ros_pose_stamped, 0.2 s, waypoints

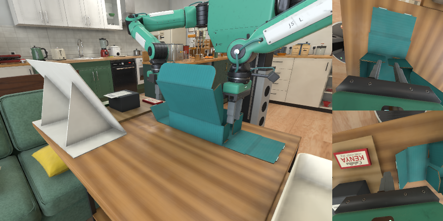R 485 -152 74, 3 0 -100, -14 99 -1, 0. L 451 221 75, 2 0 -100, 99 15 2, 37. Base. Camera 957 504 303, -58 -74 -35, -78 62 -2
right_pose: {position: {x: 0.4847, y: -0.1519, z: 0.0743}, orientation: {x: -0.069, y: 0.997, z: -0.002, w: 0.015}}
right_gripper: {position: 0.0000}
left_pose: {position: {x: 0.4507, y: 0.2206, z: 0.0748}, orientation: {x: 0.652, y: 0.758, z: 0.007, w: 0.008}}
left_gripper: {position: 0.0368}
base: {forward: 0.0000, left: 0.0000, turn_left: 0.000}

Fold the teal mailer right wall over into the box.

right_pose: {position: {x: 0.4922, y: -0.1513, z: 0.0424}, orientation: {x: -0.068, y: 0.998, z: -0.004, w: 0.005}}
right_gripper: {position: 0.0004}
left_pose: {position: {x: 0.4493, y: 0.2225, z: 0.0642}, orientation: {x: 0.650, y: 0.760, z: 0.001, w: 0.001}}
left_gripper: {position: 0.0376}
base: {forward: 0.0001, left: -0.0001, turn_left: -0.001}
